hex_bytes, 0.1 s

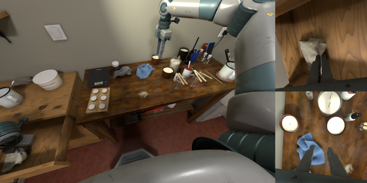R 155 344 635, 0 100 0, 25 0 -97, 40. L -653 613 76, -47 87 -12, 85 49 21, 4. Base. Head -14 50. Camera 670, 0 77 64, 100 0 0

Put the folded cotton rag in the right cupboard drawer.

800800800800800800B0C7FA869808810808805F2A800800800800800
